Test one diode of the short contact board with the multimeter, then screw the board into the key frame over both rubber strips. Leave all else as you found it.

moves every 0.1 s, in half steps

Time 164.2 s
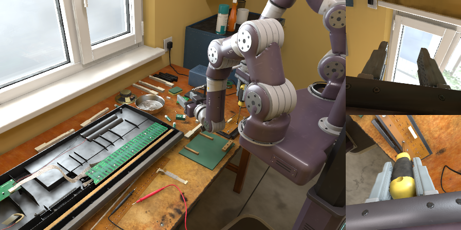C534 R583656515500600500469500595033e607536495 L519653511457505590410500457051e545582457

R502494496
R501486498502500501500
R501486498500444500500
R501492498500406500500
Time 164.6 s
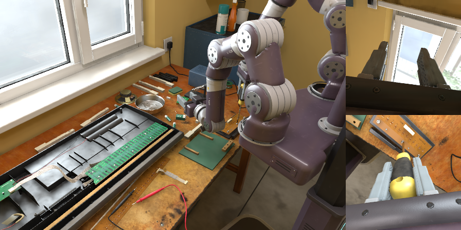C534 R583654515500600500476500597033e608535494 L519653511457505590410500457051e545582457

R501498498500390500500
R501498498500386500500
R502498496500384500500
R502498496500384500500
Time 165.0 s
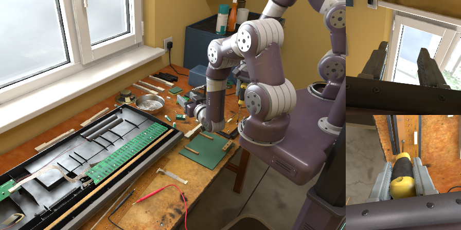C534 R583654515500600501413500549033e608534494 L519653511457505590410500457051e545582457

R502498496500386500500
R502498496500386500500
R501498498500384500500
R503498499500384500500
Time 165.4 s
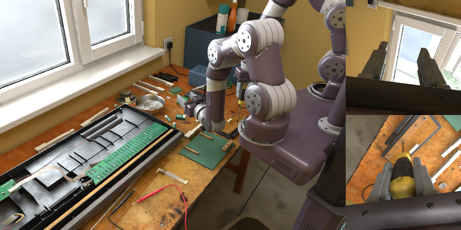C534 R583654514500600501405500469033e608534493 L519653511457505590410500457051e545582457

R503498499500386500500
R503498497500386500500
R502498496501386498500
R503498499501384498500
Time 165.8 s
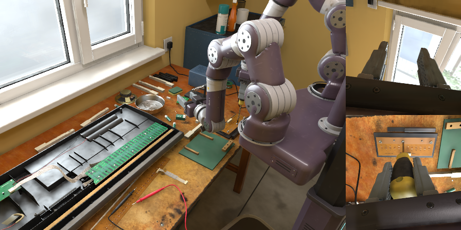C534 R584654514500600500459500409033e609534493 L519653511457505590410500457051e545582457

R502500501500384500500
R502500501500386500500
R503498499500386500500
R501498498500386500500
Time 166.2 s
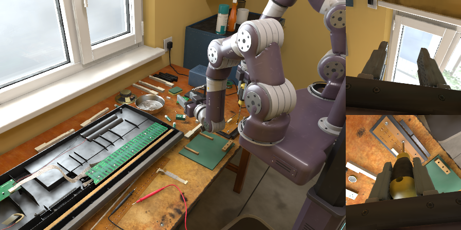C534 R584654514500600500540500408033e608534494 L519653511457505590410500457051e545582457

R501498498500384500500
R501498498500384500500
R502498501499386502500
R502498501499392502500
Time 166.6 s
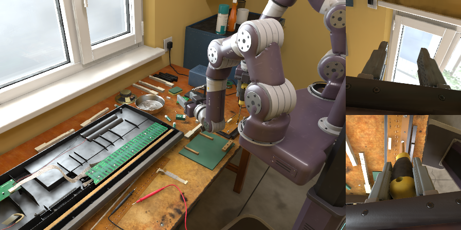C534 R584654514500600500595500468033e608534494 L519653511457505590410500457051e545582457

R500504500502420501500
R501510498502452501500
R501510498500478500500
R501506498
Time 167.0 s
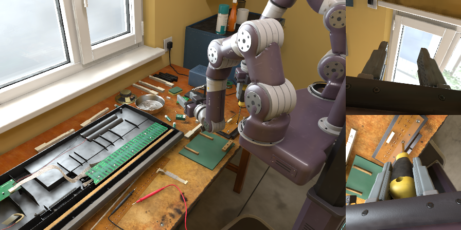C534 R584656515500600500600500508033e608536495 L519653511457505590410500457051e545582457

hold
hold
hold
R503504499500546500500
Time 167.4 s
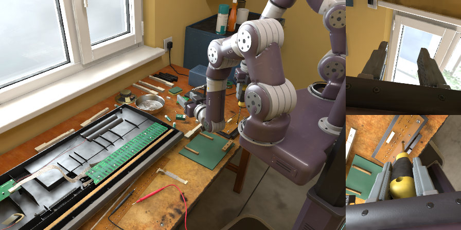C534 R584656515500600500600500506033e607536495 L519653511457505590410500457051e545582457

R503504499500590500500
R503504497500610500500
R502504496500612500500
R501504498500612500500
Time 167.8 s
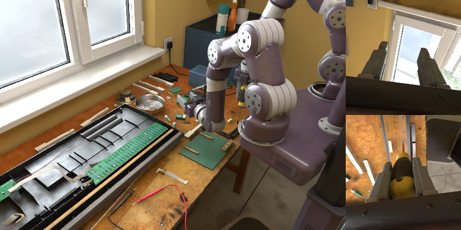C534 R584656514500600500576500435033e608536495 L519653511457505590410500457051e545582457

R501504498500612500500
R501504498500612500500
R501504498500612500500
R501504498500612500500
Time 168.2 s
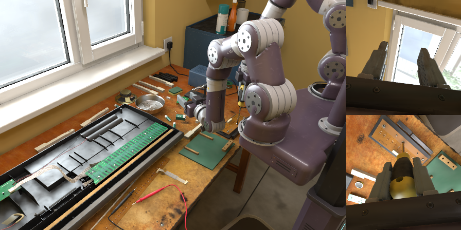C534 R584656514500600500507500400033e607536495 L519653511457505590410500457051e545582457

R501504498500612500500
R501504498500614500500
R501504498500608500500
R501504498500584500500
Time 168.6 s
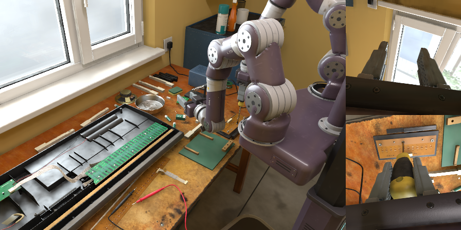C534 R584656514500600500436500423033e607536494 L519653511457505590410500457051e545582457

R501504498500556500500
R501504498499542502500
R501504498499538502500
R501504498500538500500
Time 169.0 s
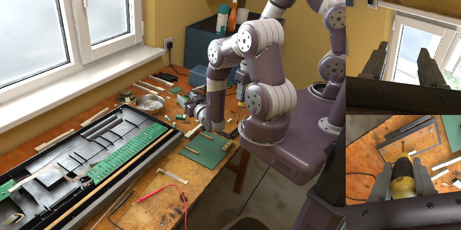C534 R584656514500600500416500446033e607536495 L519653511457505590410500457051e545582457

R499504497500538500500
R501504498500538500500
R501498498500500500500
hold
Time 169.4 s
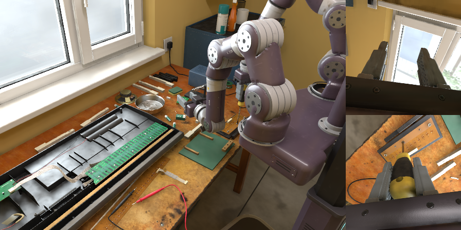C534 R583656514501600500411501455033e607536495 L519653511457505590410500457051e545582457

hold
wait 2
R503500499500502500500
R503504499500512500500
R503508499499524502500
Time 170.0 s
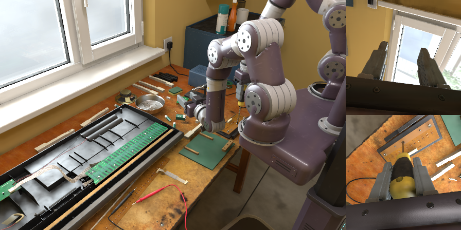C534 R583656514500600500410500457033e607536495 L519653511457505590410500457051e545582457

R503512499500530500500
R501516498500532500500
R501520498500532500500
R503522499499530502500
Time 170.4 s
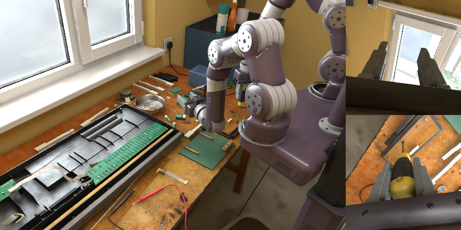C534 R583656514501600500402501478033e607536495 L519653510457505590410500457051e545582457

R503522499499530502500
R503522499499532502500
R503522499500532500500
R503522499500532500500
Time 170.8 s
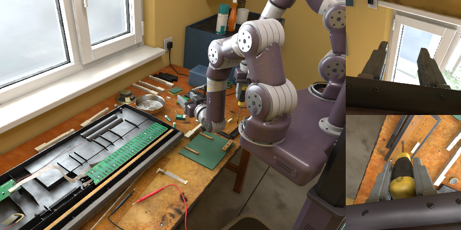C534 R583656515500600500400500500033e607536495 L519653510457505590410500457051e545582457

R503522499500532500500
R503522499499530502500
R503522499499518502500
hold
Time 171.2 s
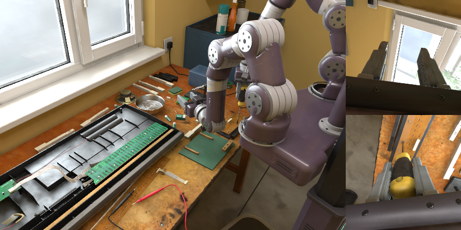C534 R583656515500600500402500519033e607536495 L519653510457505590410500457051e545582457

hold
R503514497500514500500
R503510497500526500500
R503512499500532500500
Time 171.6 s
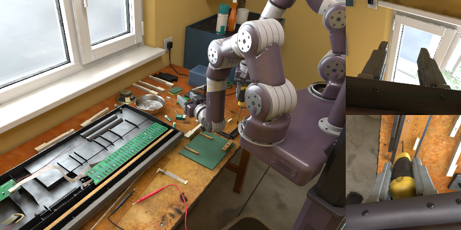C534 R583656515500600500404500527033e607536495 L519653511457505590410500457051e545582457

R503516499500532500500
R503518499500532500500
R503522499499532502500
R503522499499532502500
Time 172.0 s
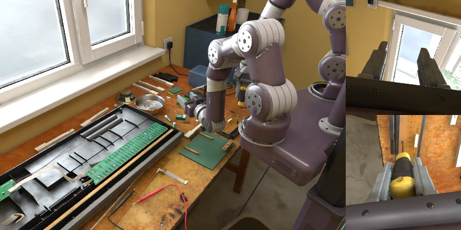C534 R583656515500600500412500548033e607536495 L519652510457505590410500457051e545582457

R503522499499532502500
R503522499500532500500
R503522497500530500500
R503522497500520500500
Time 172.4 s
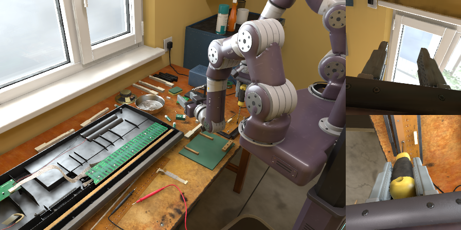C534 R583656515500600500425500566033e607536495 L519653510457505590410500457051e545582457

hold
hold
R503504499499488502500
R503490497499472502500
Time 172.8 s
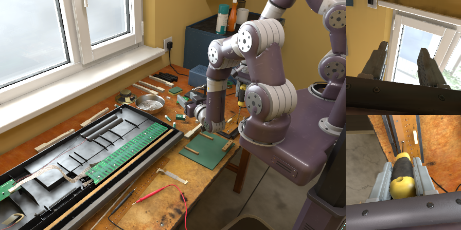C534 R583656515500600501425499567033e607536495 L519653511457505590410500457051e545582457

R503488499498442499500
R501490498500414500500
R502496496500400500500
R502498496500396500500
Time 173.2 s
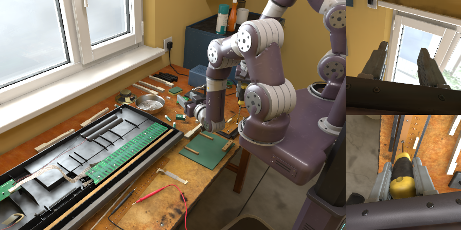C534 R584654515500600500402500518033e608535494 L519653511457505590410500457051e545582457

R502498496500396500500
R501500498500396500500
R503500499500396500500
R503498497500396500500
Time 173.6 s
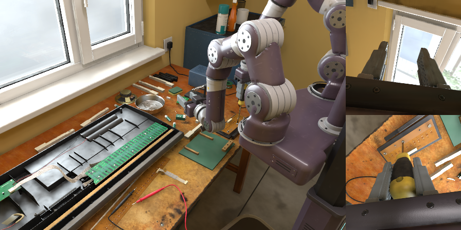C534 R584654514500600500416500446033e608535494 L519653511457505590410500457051e545582457

R503498497500396500500
R501498498500396500500
R501500498500396500500
R503498499502396501500
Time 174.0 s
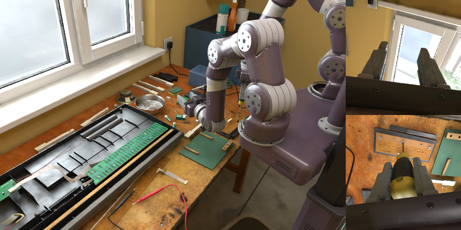C534 R584654514500600500476500403033e608535494 L519653511457505590410500457051e545582457

R503498499502396501500
R503498499500396500500
R503500499500396500500
R502500501500396500500
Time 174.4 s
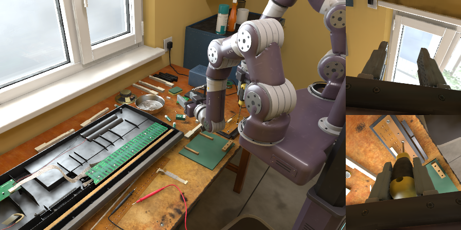C534 R584654514500600500549500413033e608535494 L519653511457505590410500457051e545582457

R500498500500396500500
R500498500500396500500
R501498498500396500500
R503500499500400500500
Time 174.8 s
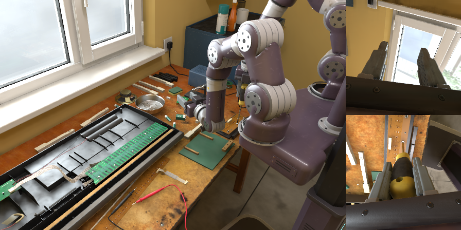C534 R584654515500600500595500470033e608535494 L519653511457505590410500457051e545582457

R500504500499426502500
R500510500499456502500
R501510498500480500500
R501506498
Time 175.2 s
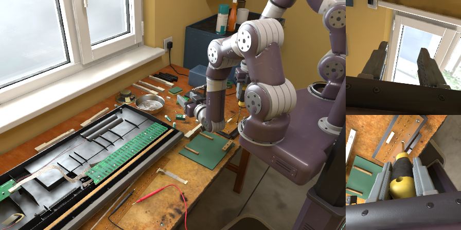C534 R584655515500600500600500508033e608536495 L519653511457505590410500457051e545582457

hold
R503508499
hold
hold
R503506499502546501500
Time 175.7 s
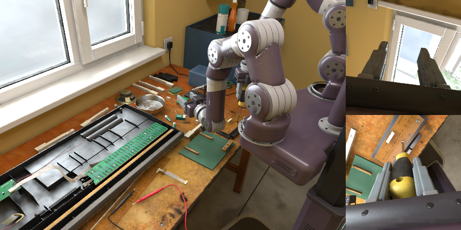C534 R584655515500600500600500508033e607536495 L519653511457505590410500457051e545582457

R503506497502590501500
R503506497500610500500
R501506498500612500500
R501506498500612500500
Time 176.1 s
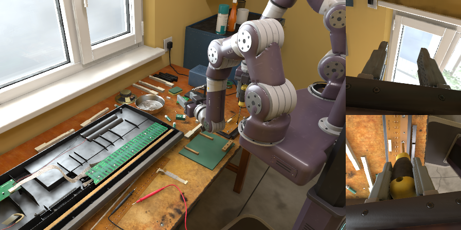C534 R584655515500600500582500442033e608536495 L519653511457505590410500457051e545582457

R501506498500612500500
R501504498500612500500
R501504498500612500500
R501504498500612500500
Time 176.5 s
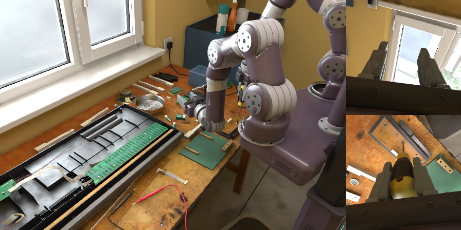C534 R584656514500600500516500401033e607536495 L519653511457505590410500457051e545582457

R501504498500612500500
R501504498500612500500
R501504498500606500500
R501504498500582500500
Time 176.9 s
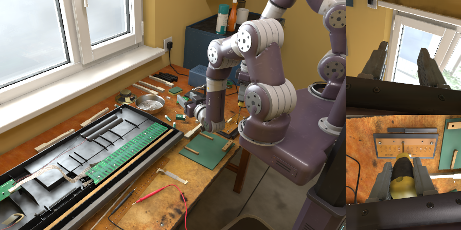C534 R584656514500600500441500419033e607536495 L519653511457505590410500457051e545582457

R501504498500556500500
R501504498500542500500
R501504498500538500500
R501504498500538500500
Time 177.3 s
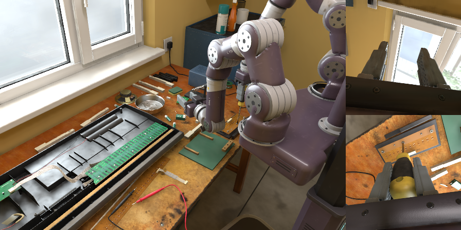C534 R584656514500600500417500444033e607536495 L519653511457505590410500457051e545582457

R501504498500538500500
R503504499499538502500
R503498499500486500500
R501498498
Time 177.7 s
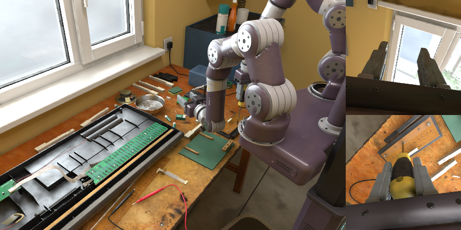C534 R584656514500600500410500456033e607536495 L519653511457505590410500457051e545582457

hold
hold
hold
R501504498499512502500
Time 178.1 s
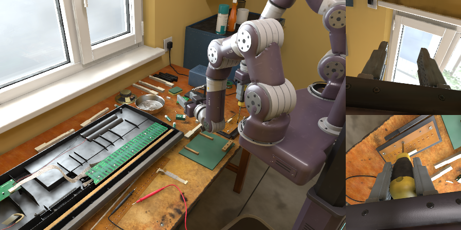C534 R584656514501600500414501450033e607536494 L519653511457505590410500457051e545582457

R501508498499524502500
R501512498499530502500
R501516498499532502500
R501520498499532502500
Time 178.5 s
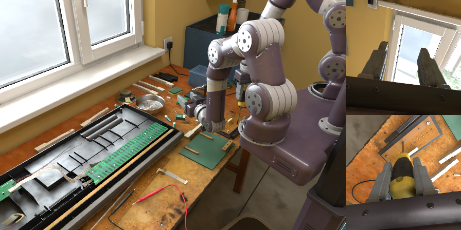C534 R584656514500600500406500467033e607536495 L519653511457505590410500457051e545582457

R501522498499532502500
R501522498499532502500
R501522498499530502500
R501522498499530502500
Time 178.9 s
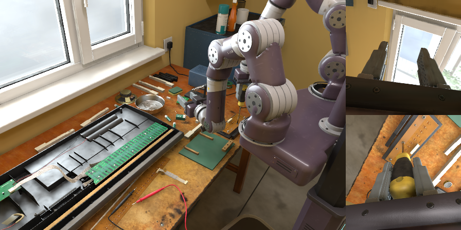C534 R583656514500600501401500489033e607536495 L519653510457505590410500457051e545582457

R501522498499532502500
R501522498499532502500
R503522499499528502500
R503522499499518502500
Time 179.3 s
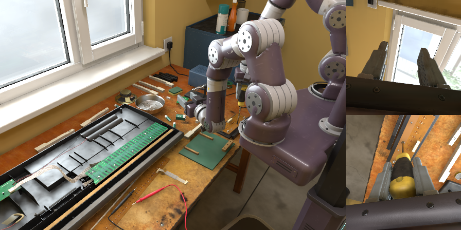C534 R583656514500600501401500510033e607536495 L519653510457505590410500457051e545582457

hold
hold
R501516498499514502500
R501510498499526502500
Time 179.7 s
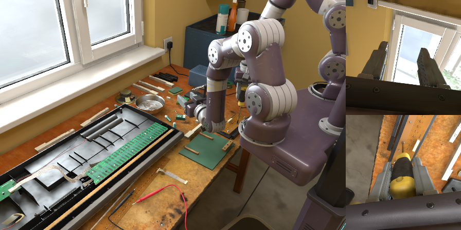C534 R583656515500600501401500517033e607536495 L519653511457505590410500457051e545582457

R503512499499532502500
R503516499499534502500
R501518498499534502500
R501522498500534500500
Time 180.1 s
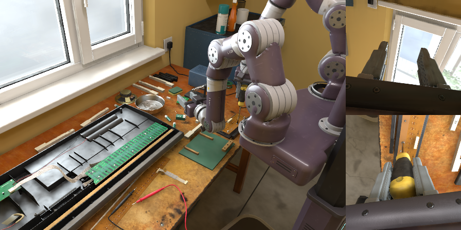C534 R583656515500600500408500539033e607536495 L519653511457505590410500457051e545582457

R501522498499534502500
R503522499499534502500
R503522499499532502500
R503522499499530502500
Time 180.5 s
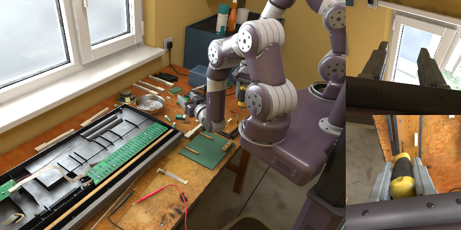C534 R583656515500600501419500559033e607536495 L519653511457505590410500457051e545582457

R503522499499520502500
R503522499499510502500
hold
hold
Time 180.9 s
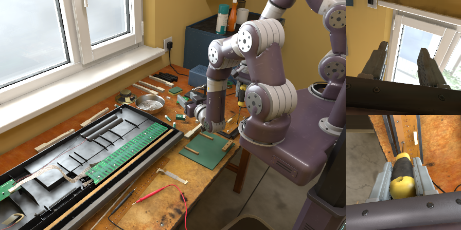C534 R583656515500600500425500566033e607536495 L519653510457505590410500457051e545582457

R502514496500488500500
R502508496500476500500
R503502499497480501500
R503494499
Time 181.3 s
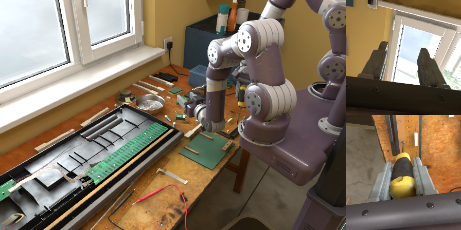C534 R583656515500600500418500557033e607536495 L519653511457505590410500457051e545582457

R503486497500498500500
R502478496
R502478496
R501482498
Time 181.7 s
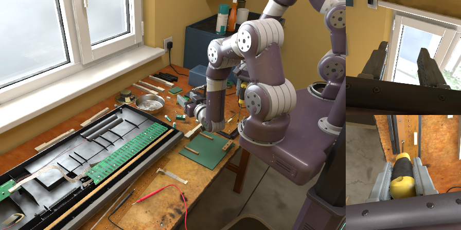C534 R584652514500600500418500557033e609534493 L519653511457505590410500457051e545582457

R500488500
hold
hold
hold
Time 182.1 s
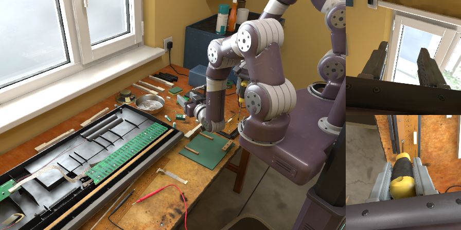C534 R583651515500600500418500557033e610533493 L519653511457505590410500457051e545582457

R502498496500484500500
R500498496500466500500
R498496495500438500500
R496496494500414500500
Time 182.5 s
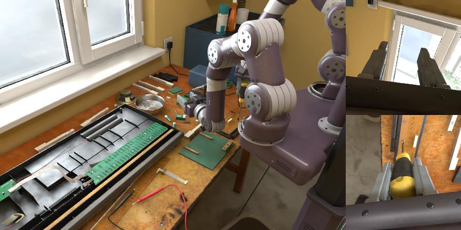C534 R583651514500600500404500527033e610533492 L519653511457505590410500457051e545582457

R493496490500400500500
R491498485500396500500
R490498484499396502500
R489498482499398502500
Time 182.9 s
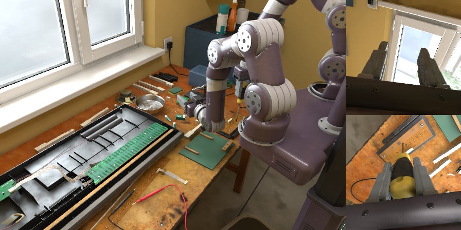C534 R581651511499600500411499455033e609532491 L519653511457505590410500457051e545582457

R489498482500396500500
R489498482500394500500
R487498481500392500500
R487496481500390500500
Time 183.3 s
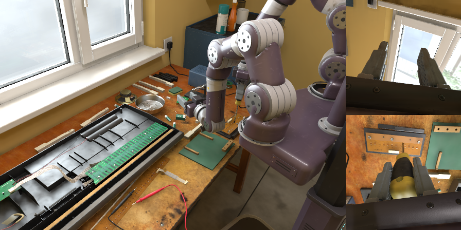C534 R578650508500600500468500405033e607532489 L519653511457505590410500457051e545582457

R487498481500390500500
R487498481500392500500
R487498481499390502500
R487498481499392502500
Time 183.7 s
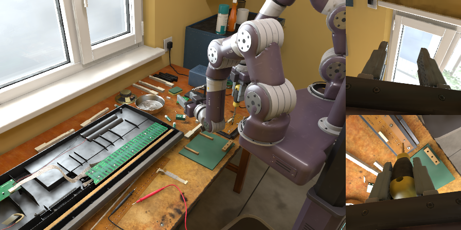C534 R575650504500600500545500411033e606533487 L519653511457505590410500457051e545582457

R487498481502396501500
R488498483502398501500
R488498483499396502500
R491498485500394500500
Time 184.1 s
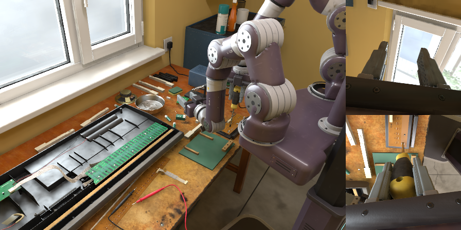C534 R572650501500600500594500466033e604533485 L519653511457505590410500457051e545582457

R494498489500396500500
R497498492500404500500
R498498495499426502500
R499498497499450502500
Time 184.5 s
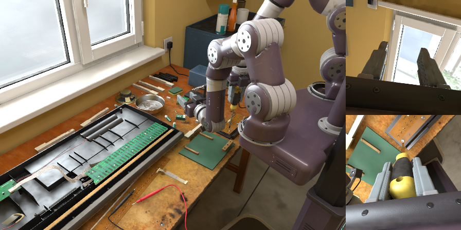C534 R571650499500600500596500526033e604533484 L519653511457505590410500457051e545582457

R501498498500474500500
hold
hold
R500506500
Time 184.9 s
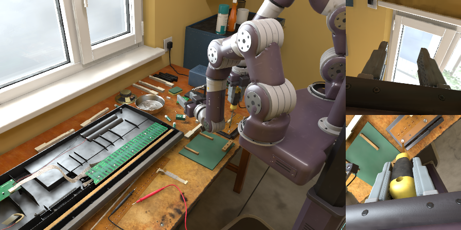C534 R571650499500600500594500533033e604533484 L519653511457505590410500457051e545582457

R500514500
R501518498
R501518498
R501514498
